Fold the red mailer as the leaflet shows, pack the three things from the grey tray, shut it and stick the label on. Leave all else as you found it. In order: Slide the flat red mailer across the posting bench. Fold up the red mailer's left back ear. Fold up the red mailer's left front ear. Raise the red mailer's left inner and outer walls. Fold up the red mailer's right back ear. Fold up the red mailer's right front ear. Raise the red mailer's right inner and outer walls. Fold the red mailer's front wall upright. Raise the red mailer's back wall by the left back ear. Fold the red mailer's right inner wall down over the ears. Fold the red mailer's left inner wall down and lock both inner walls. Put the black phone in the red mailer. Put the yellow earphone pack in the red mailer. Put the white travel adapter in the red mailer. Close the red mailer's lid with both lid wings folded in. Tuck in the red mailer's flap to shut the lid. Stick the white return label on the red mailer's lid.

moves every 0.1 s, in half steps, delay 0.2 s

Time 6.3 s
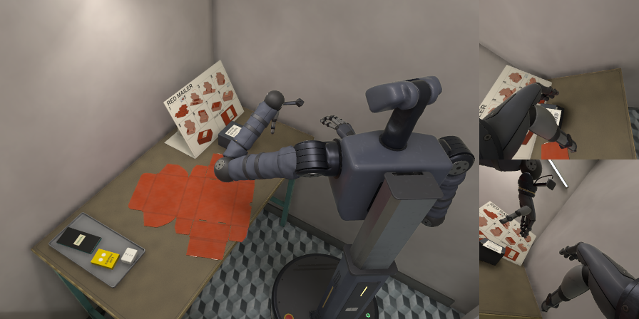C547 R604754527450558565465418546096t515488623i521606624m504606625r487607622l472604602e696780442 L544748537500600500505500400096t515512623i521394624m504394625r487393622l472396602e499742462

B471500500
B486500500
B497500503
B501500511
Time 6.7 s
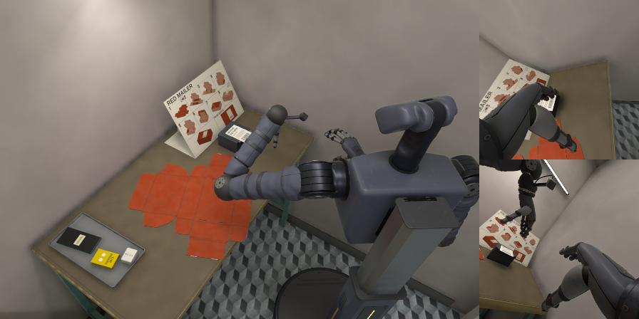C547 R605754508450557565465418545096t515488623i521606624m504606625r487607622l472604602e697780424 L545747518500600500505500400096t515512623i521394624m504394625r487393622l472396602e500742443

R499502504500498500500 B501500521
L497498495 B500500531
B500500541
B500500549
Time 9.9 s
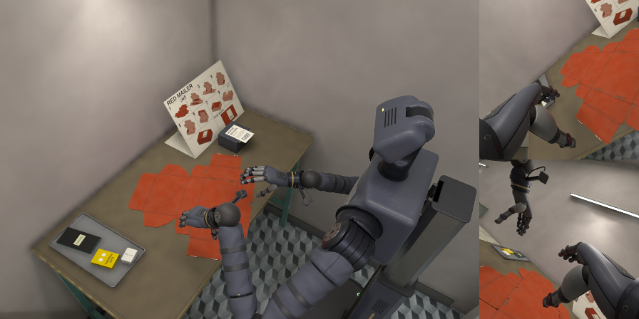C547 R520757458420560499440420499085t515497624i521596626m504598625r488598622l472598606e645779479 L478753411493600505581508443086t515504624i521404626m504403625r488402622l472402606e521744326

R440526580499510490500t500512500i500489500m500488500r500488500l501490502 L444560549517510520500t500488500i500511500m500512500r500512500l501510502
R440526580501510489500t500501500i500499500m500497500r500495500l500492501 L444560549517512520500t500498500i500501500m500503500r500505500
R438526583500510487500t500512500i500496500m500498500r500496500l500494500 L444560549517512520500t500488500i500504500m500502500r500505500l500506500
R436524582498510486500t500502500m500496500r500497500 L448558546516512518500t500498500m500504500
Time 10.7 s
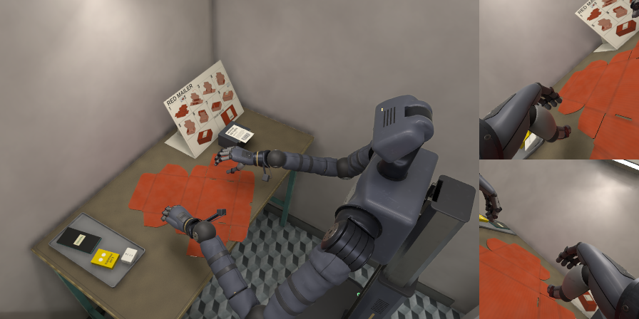C547 R494769492431572509428431510050t515515625i521580626m504580625r488580622l473582609e621771496 L455777432472592528565540436050t515485625i521420626m504420625r488420622l473418609e527757336

R433518580496510480500t500495500
R433516580496514480500 Lt499510501
R435516578495518478500
R438512575495520478500
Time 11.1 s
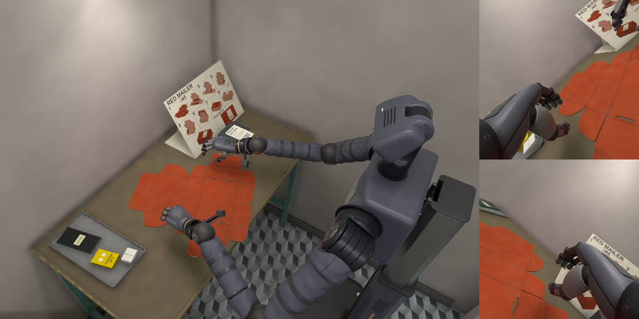C547 R478774513445583512419444518044t515519624i521577626m504578625r488578622l473580609e605760505 L454778433470591530564542436044t515481624i521423626m504422625r488422622l473419609e527758336

R447510563496520482500
R469506535499512490500
R490504509
hold
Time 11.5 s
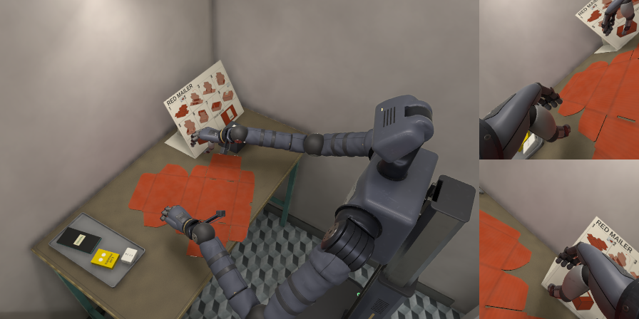C547 R466777529460590515415457532046t515516624i521578626m504578625r488578622l473580609e587746504 L454778433470591530564542436046t515484625i521422626m504422625r488422622l473419609e527758336

R504500499500500500500
hold
hold
hold
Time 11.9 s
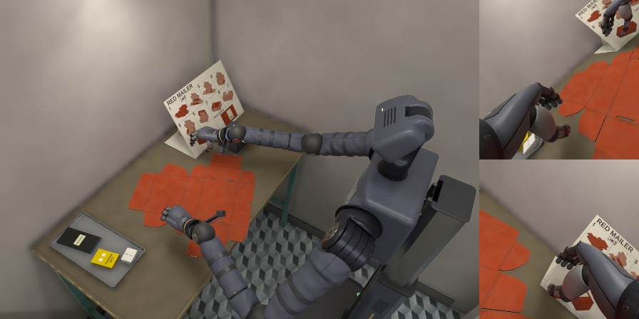C547 R466777529460591515415458532047t515516624i521578626m504578625r488578622l473580609e585744503 L454778433470591530564542436046t515484625i521422626m504422625r488422622l473419609e527758336

R500500500
R500504500 L501504502
R500516500e501514502 L501516502e500516500
R500528500e501528502 L500528500e500530500
R500528500e501530502 L499528498e499530498
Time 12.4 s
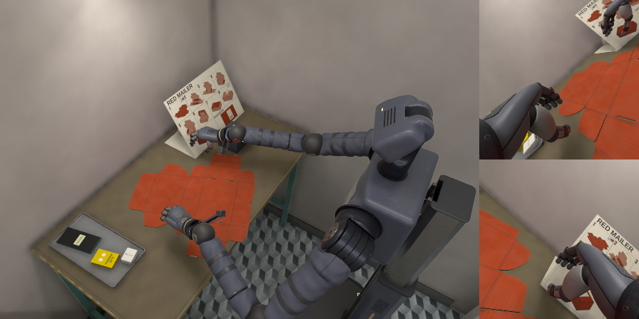C547 R466778529461591515415458532047t515516624i521578626m504578625r488578622l473580609e585744503 L454778433470591530564542436046t515484625i521422626m504422625r488422622l473419609e527758337

R499514498e500518500 L500514500e499518498
R500504500 Le500506500
hold
hold
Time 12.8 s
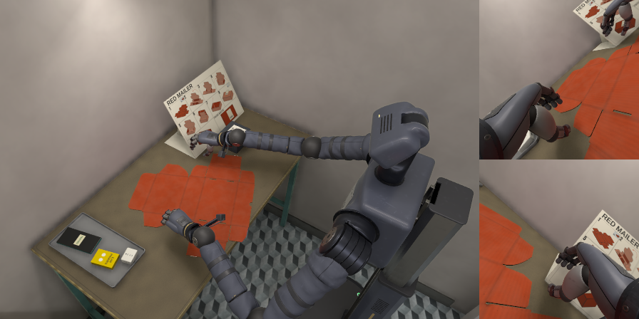C547 R465783529461591515415458532047t515516624i521578626m504578625r488578622l473580609e585750503 L454783433470591530564542436046t515484625i521422626m504422625r488422622l473419609e527763336

L500502500
hold
R502514499 L502516499
R502538499 L502538499
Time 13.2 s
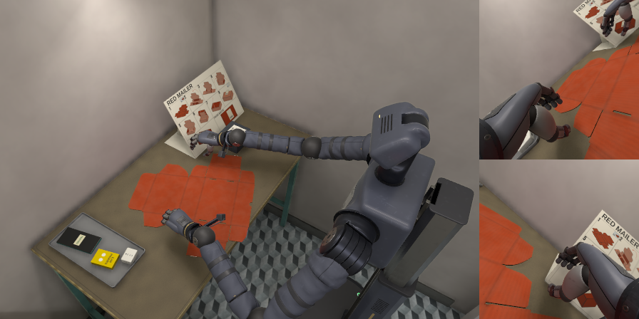C547 R465783529460591515415458532047t515516624i521578626m504578625r488578622l473580609e585750503 L454783433470591530564542436046t515484625i521422626m504422625r488422622l473419609e527763337

R500546500 L500546500500498500500
R497540499498502501500 L500540500
R501528496 L503530501
R506518494500500500500 L506518504
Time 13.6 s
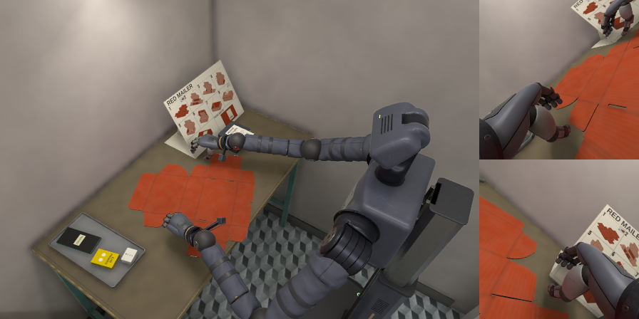C547 R466790529461591515415458532047t515516624i521578626m504578625r488578622l473580609e584751501 L454790433470591530564542436046t515484625i521422626m504422625r488422622l473419609e529765337

R510510491499496496500 L513510506495504497500
R514508491496492489500 L520510510491510490500
R518506490498482486500 L525508505488514489500t503503500
R523506486498472488500t500496501 L528508495488516489500
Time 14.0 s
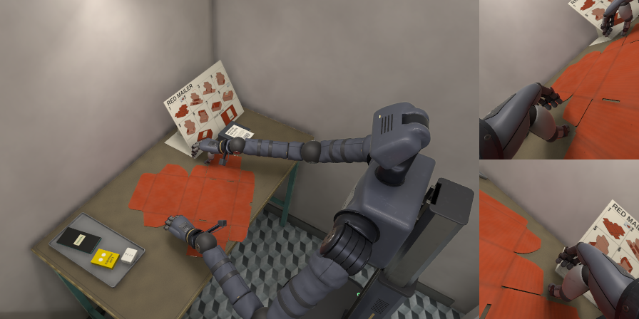C547 R466794527461591514415459532045t515518624i521578626m504578625r488578622l473580609e584752500 L455794433471591529564541435044t513482624i521422626m504422625r488422622l473419609e530767338

R528504483499466492500t500494501 L529506493489518491500t504506501
R530504482499466492500 L527506493489520491500t503508501
R532504483499466492500t500492501 L522506495489520491500t503509501
R534506481499464492500t500491501 L514508498489518491500t502509501
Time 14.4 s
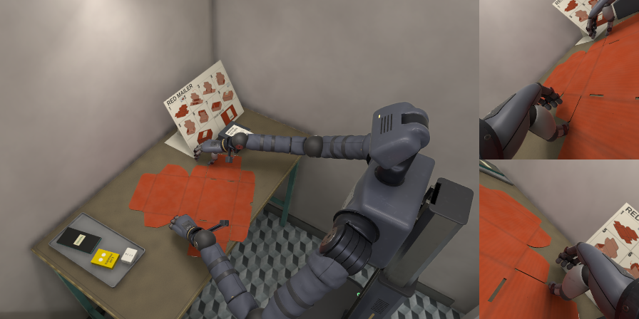C547 R471795524467594507407467515042t515521624i521578626m504578625r488578622l473580609e588750507 L461795433480595524558531425042t514479624i521422626m504422625r488422622l473419609e526761335

R536506482499464492500t500491500 L513508500491524492500t502510501
R538508481499466492500t500491500 L511506503496530495500t502510501
R540508481499466492500t501491500 L509506503499534498500t502510501
R542508480499466492500 L510506505499538498500t502510501
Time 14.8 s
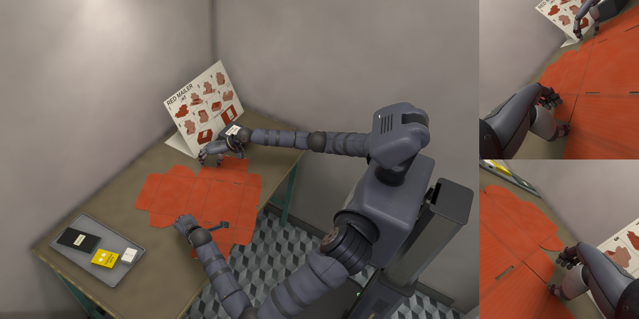C547 R479795520472596499404472490044t514518624i521578626m504578625r488578622l473580609e593749512 L464795433489598519547522414044t515481624i521422626m504422625r488422622l473419609e521756334

R544508480500466494500t502492500 L509506508499538498500
R546508481500468494500e522500516 L507508510500538500500t502509500
R549508482498476494500 L504508511500538500500t502508500
R550506484499482496500t503494501 L500508515499538498500
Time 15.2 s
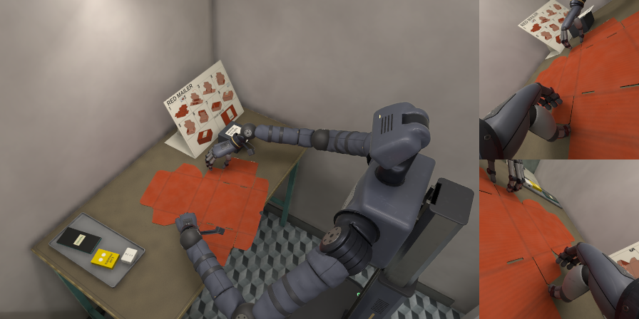C547 R486795516478597494408477469047t513516624i521578626m504578625r488578622l473580609e597749515 L466795434494598520525521406046t515484625i521422626m504422625r488422622l473419609e517753336

R552506485499486498500 L497510518499538498500t500504500
R555506487498486501500t503496501 L494510521500538500500t498500500
R556508486498486501500 L493510517503528501500t494496500
R556508486499488498500t503497501 L495510510503514501500t492493500
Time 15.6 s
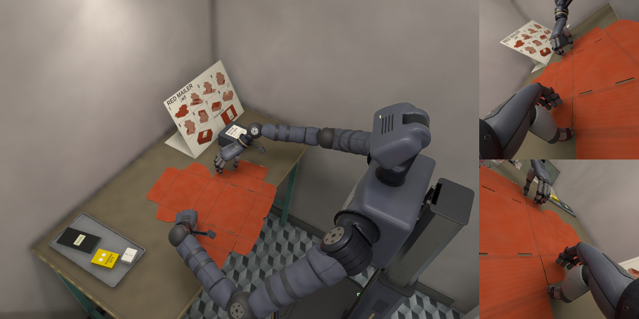C547 R499795511482598490415479452049t514514624i521578626m504578625r488578622l473580609e604750519 L467795437502598520495520402056t521493625i521422626m504422625r488422622l473419609e513752345

R543508490499492498500 Lt491490500
R520508496497496499500t504496500 Lt490489500
Lt491489500
R499508503499500498500 Lt492489499
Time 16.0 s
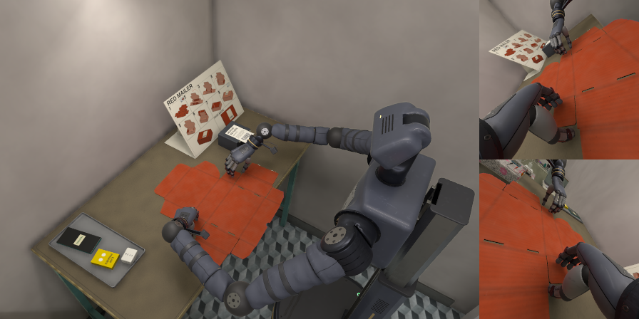C547 R510795508482598489420479444047t514516625i521578626m504578625r488578622l473580609e614752522 L466795439503598519482520404055t519492624i521422626m504422625r488422622l473419609e511751351

Lt493490499
Lt495491499 B495500500
B482500500
B468500500
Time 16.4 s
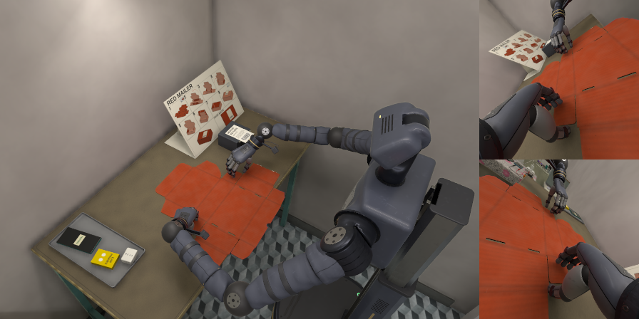C547 R511795508483598488420479444047t515516624i521578626m504578625r488578622l473580609e615752523 L466795439503598519482520404047t513484624i521422626m504422625r488422622l473419609e511751351

Rt506494501 Lt503497500 B463500500
Rt507494501 Lt507502501 B468500500
Lt507505501 B482500501
Rt503498500 Lt506505501
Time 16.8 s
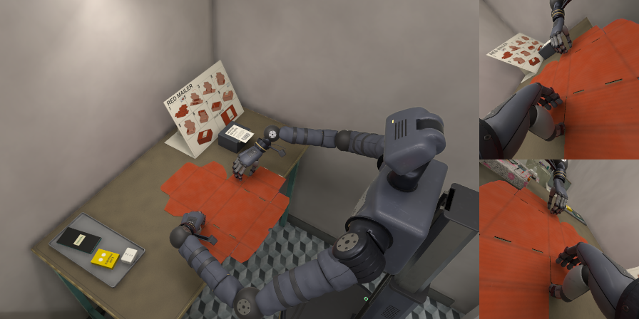C547 R520795502483598488420479443047t514516624i521578626m504578625r488578622l473580609e624752516 L476796433503598520482520404039t507476623i521422626m504422625r488422622l473419609e521751345

Lt504505501
Rt498501500 L494506502499500498500t502505501
R500508500t495504500 Lt499504500
Rt493505500 L500506500t498505500
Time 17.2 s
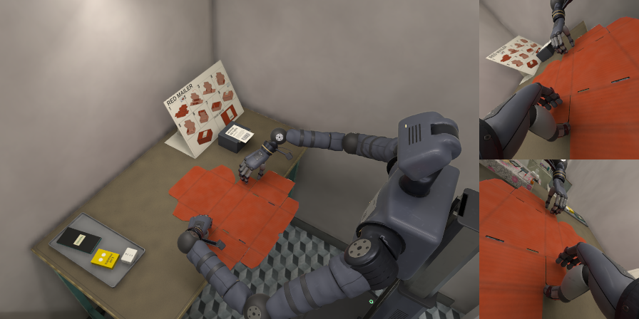C547 R524795500483598488420479444053t523510625i521578626m504578625r488578622l473580609e628752514 L480795431503598520482521404044t517481624i521422626m504422625r488422622l473419609e525751342

Rt493505500 Lt498506500
Rt492506500
Rt492506499 Lt498506500
Rt492506499
